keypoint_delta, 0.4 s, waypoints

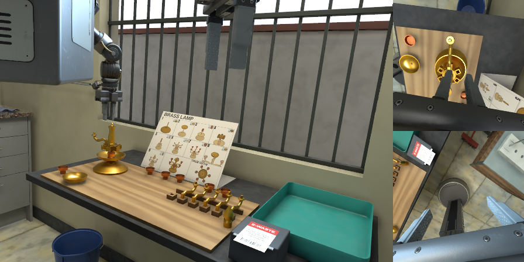R 36 -30 426, 0 100 0, 23 0 -97, 110. L -380 198 1253, -1 100 1, 64 0 77, 26. Camera 437, 1 18 98, 100 -8 0

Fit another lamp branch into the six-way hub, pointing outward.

R501500500501501501500501501 L643511461516501487485501512
